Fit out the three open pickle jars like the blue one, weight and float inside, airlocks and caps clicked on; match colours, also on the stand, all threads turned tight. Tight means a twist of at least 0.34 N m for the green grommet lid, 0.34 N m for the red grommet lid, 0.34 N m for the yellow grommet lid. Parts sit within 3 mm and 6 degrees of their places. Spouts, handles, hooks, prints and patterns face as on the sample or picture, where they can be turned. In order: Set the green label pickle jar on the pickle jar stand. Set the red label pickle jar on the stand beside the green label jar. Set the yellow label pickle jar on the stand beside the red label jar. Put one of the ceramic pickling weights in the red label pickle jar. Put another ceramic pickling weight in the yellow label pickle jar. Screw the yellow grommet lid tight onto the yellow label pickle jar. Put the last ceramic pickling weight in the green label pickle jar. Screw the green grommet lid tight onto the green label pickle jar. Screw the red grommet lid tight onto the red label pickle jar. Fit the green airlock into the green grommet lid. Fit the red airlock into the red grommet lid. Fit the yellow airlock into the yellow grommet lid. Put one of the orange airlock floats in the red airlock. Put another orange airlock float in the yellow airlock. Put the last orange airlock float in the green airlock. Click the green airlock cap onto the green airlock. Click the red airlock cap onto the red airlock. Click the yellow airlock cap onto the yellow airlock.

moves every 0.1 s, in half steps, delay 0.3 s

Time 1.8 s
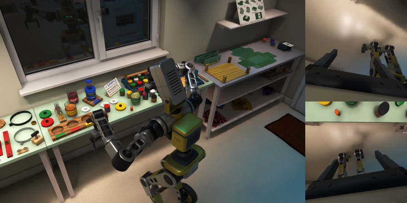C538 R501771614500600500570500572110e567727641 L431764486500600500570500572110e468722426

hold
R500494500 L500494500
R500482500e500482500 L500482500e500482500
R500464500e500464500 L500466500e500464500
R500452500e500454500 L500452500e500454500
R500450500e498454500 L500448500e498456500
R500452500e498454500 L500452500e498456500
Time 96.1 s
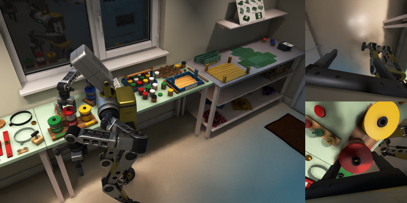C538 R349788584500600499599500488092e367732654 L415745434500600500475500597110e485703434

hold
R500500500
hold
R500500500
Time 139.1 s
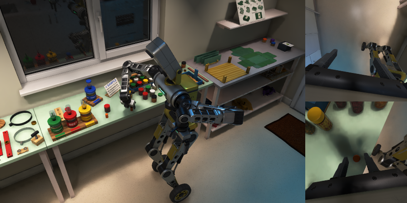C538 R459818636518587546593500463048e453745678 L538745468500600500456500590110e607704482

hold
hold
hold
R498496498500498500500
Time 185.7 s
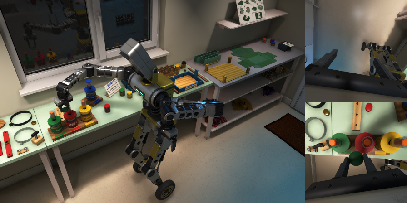C538 R346770570481597517567500575041e385725628 L520745471500600500440500580110e585704498

R446506496502494502500
R476520497
R492520497500498502500
R498512498
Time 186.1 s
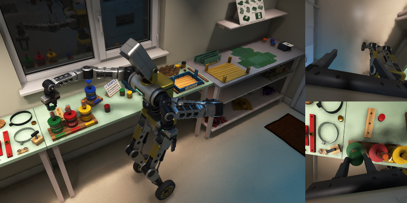C538 R327766568480597515561500579041e385722615 L520745471500600500440500580110e585704498

hold
hold
hold
R502508500
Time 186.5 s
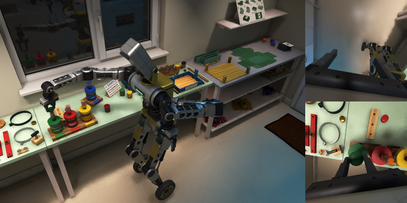C538 R325770568479597515560501580041e385723612 L520745471500600500440500580110e585704498

R502516498
R502520498
R500516498
R500510500
hold
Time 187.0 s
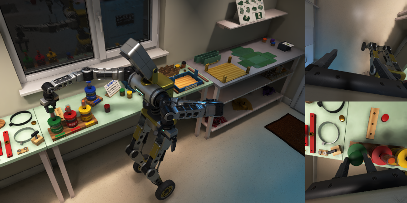C538 R325771568479597515560501580041e385724613 L520745471500600500440500580110e585704498

hold
R500502500
R498498500
R498502500
R500506500
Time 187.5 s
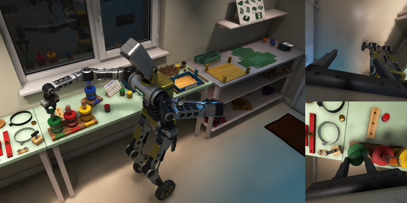C538 R325773568479597515560501580041e385725613 L520745471500600500440500580110e585704498

R502508500
R500504500
hold
hold
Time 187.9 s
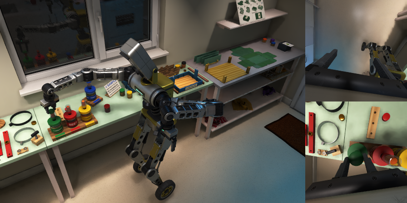C538 R325773568479597515560501580041e385725612 L520745471500600500440500580110e585704498

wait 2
R500506500
R500514500
R500524502
R500528500
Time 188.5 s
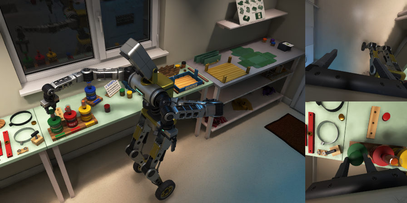C538 R325774568479597515560501580041e385725613 L520745471500600500440500580110e585704498

R500536500
R500542500
R500544502
hold
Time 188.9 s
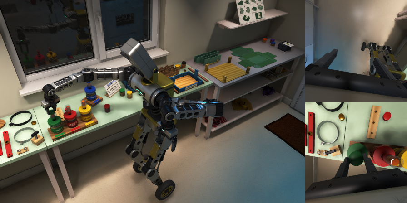C538 R325775568478597514560502580041e385726613 L520745471500600500440500580110e585704498

R500534502
R498520500
R500508500
R500498500
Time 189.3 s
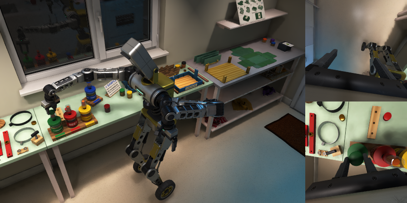C538 R325775568477596515560502580042e385726613 L521745471500600500440500580110e585704498

R500494500
hold
hold
R502494498500500500522
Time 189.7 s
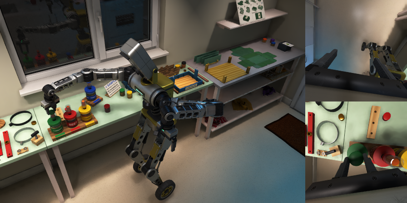C538 R325775568479597515560501580041e385726613 L520745471500600500440500580110e585704498

hold
hold
hold
R500496502
